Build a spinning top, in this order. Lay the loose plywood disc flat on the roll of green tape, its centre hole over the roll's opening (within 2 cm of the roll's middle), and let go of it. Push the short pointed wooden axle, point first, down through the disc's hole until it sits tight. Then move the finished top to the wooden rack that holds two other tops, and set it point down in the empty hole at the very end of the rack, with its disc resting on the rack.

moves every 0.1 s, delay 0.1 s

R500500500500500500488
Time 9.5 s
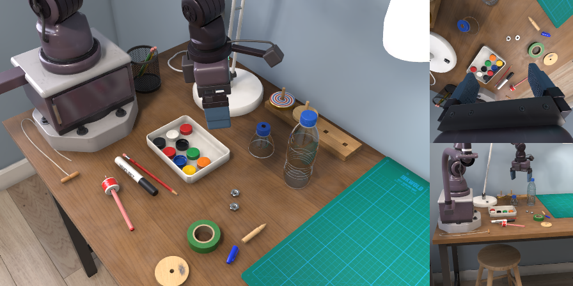C545 R501624395512599500501500400094e449529432

R499501498498501499500
R499503494496502497500
R498505489493503494500
R496508483489504492500
R495510479488506490500
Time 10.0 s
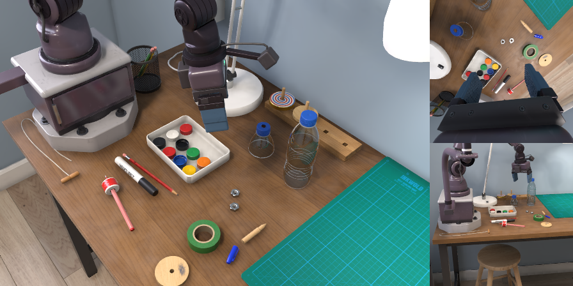C545 R500626390520597488496489401082e448529433

R494512478488507489500
R493513478489508488500
R493514477490509487500
R492515476491511487500
R491515477493512487500
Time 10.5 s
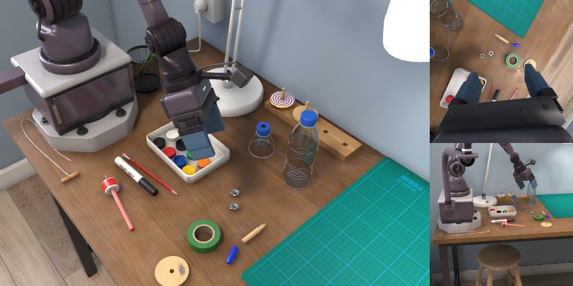C545 R496634377537586465475473407082e446531423

R491515477494512487500
R491516477496512487500
R490517477497513488500e495517467
R490518477498514489500e499519471
R490518478499515489500
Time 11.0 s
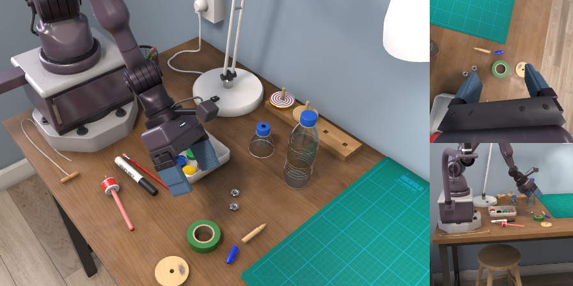C545 R491644365545573448447475419082e442539404

R489519479500516489500
R488519480501516491500
R488519480501516492500
R489519481502516492500
R489519481502517492500
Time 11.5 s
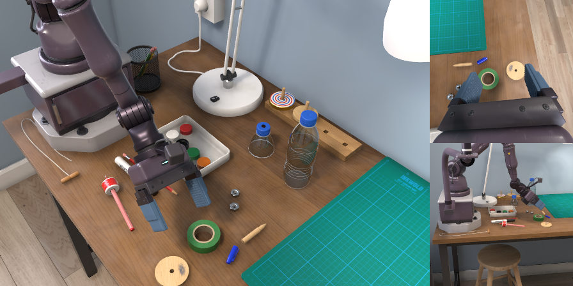C545 R485654353540566436421488439082e440551391

R489519482502517493500
R488519483503517494500
R490515487503514496500e496516488
R494510491502509497500e494512491
R496506494501505498500e495507494
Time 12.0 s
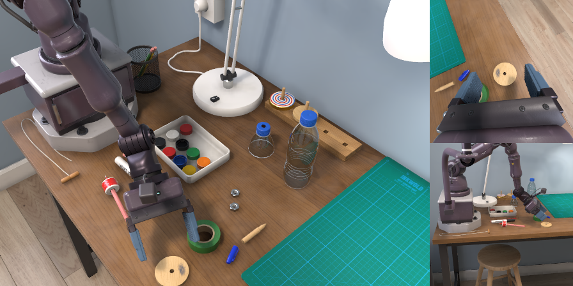C545 R479663345528566430407499463082e439561383

Re498503498
hold
hold
R502503498
R503507495
R504511492
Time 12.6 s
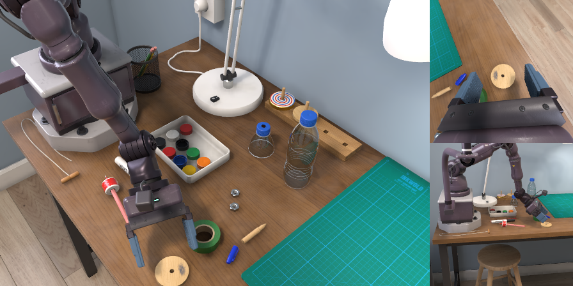C545 R480665343527566430407500464082e439563382

R505514490
R504515492
R503513495
R502509498
R500505500
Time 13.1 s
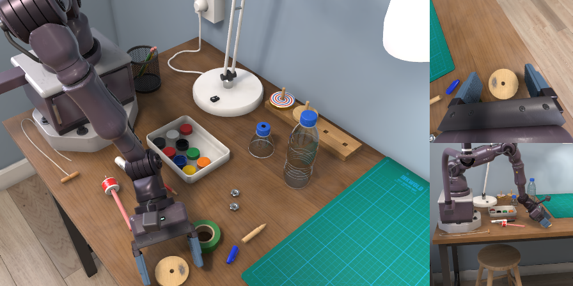C545 R482672340527566430407500464082e440571379

hold
hold
hold
R500500500500501500460
R500500500500501500460
R500500500500500500460
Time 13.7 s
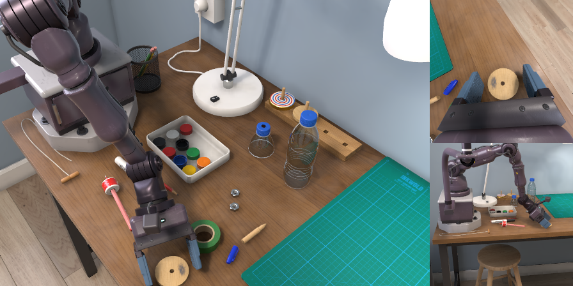C545 R481673340526566429406500465061e440571379

R500500500500500500490
R500500500500500500490
R500500500500500500490
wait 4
R501494500
R502487502
R508479510500502500500
R515475519500503500500
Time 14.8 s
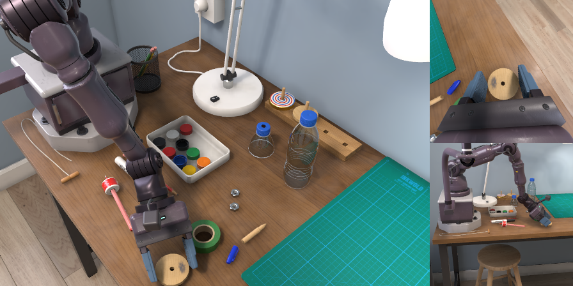C545 R482669341526566429406500465060e441566381

R522482528500504501500
R526495533500504501500
R522507529500504500500
R515514521
R508512511500501499500
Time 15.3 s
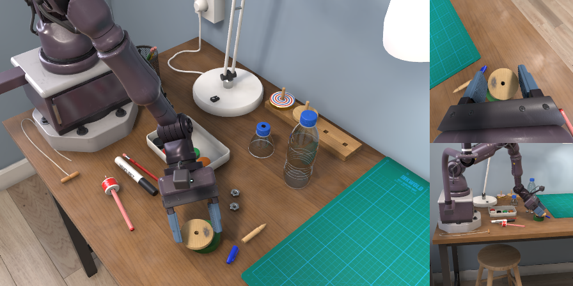C545 R493665356521566428404500472060e453566386

R503508503
hold
hold
R500500500
hold
R500500500500500501516
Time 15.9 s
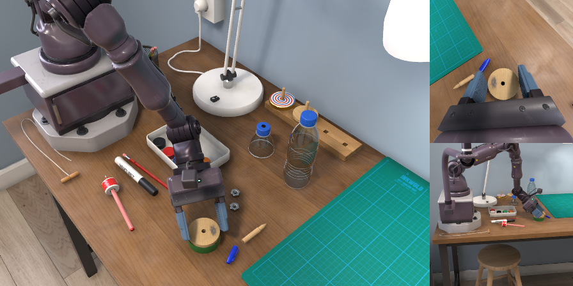C545 R495668357521566427404500473060e454568386

hold
hold
hold
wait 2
R500496500501501499500
R501491500502502499500
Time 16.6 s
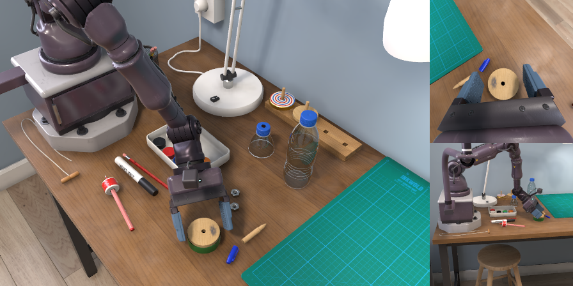C545 R495667357520566428404500473076e454567386

R502489499505505499500
R503490499509507498500
R505492499511509496500
R505495499513511495500
R506497500514511495500
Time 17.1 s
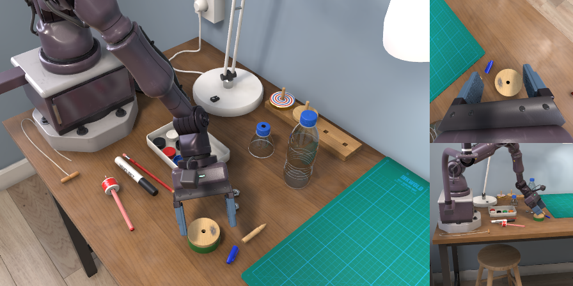C545 R497662357514577438401509489076e451561388

R506498500514511496500
R506499500514511496500
R507499500514510495500
R506499501514510494500
R506499501514510494500
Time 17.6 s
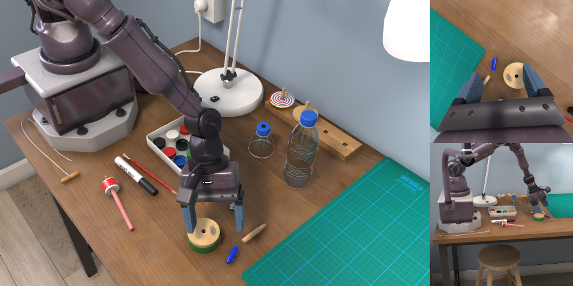C545 R500662357511590458403518513076e447560387

R507500501514510494500
R507501502514510494500
R507501502514509494500
R507500502515509494500
R507501502515509494500
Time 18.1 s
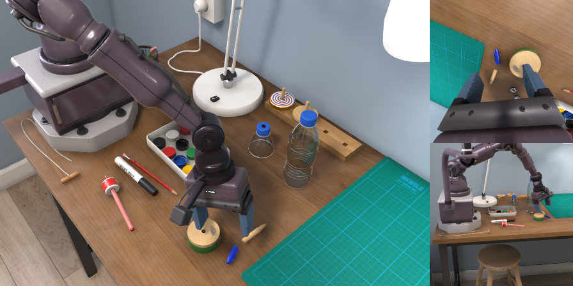C545 R504662358517597482410522536076e441566381

R507502502515509494500
R507502502515508494500
R507501502514508493500
R507501502515508493500
R507502502515508494500
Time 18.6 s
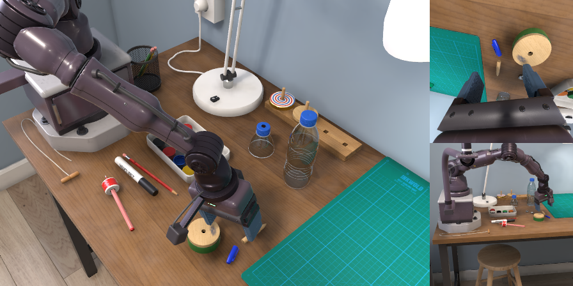C545 R508662359528596506420519556076e433577375

R508502502515507494500
R508502501515507494500
R507502501516507494500
R507502502516506493500
R507502502516506494500
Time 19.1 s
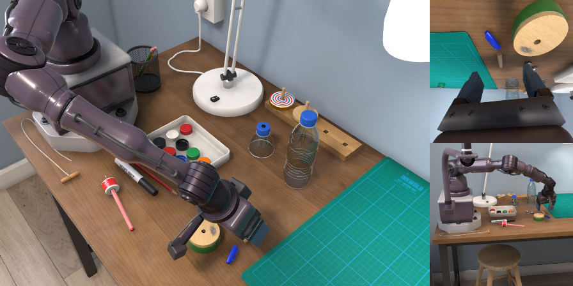C545 R513664360541586529430509571076e429591372

R506502501515506495500
R505502501511504496500
R504501501507503497500
hold
hold
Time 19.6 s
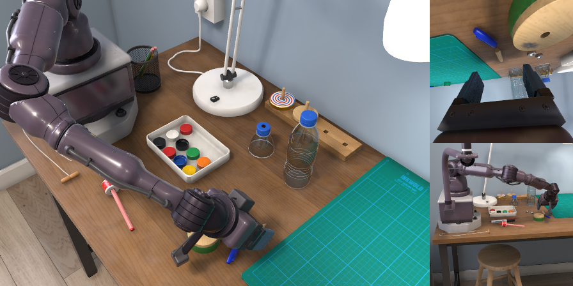C545 R515664361549577541436500577076e429599372

hold
R501504500500500500460
R502509501500500500460
R502514503500500500467
R503517503
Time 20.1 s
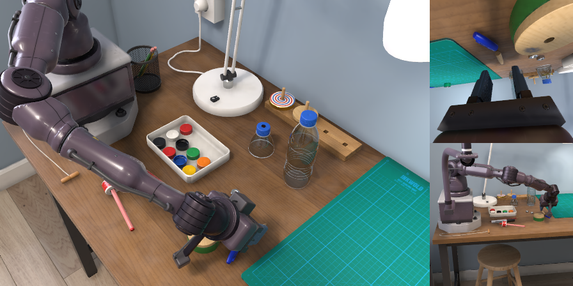C545 R516668361549577541436500577028e430601372

R502516502
R501513502
R501508501
R501504500
hold
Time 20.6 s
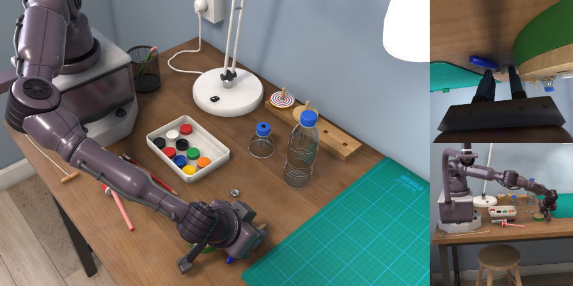C545 R517674362549577541436500577028e432605373

hold
R500501500500500500472
hold
hold
hold
hold
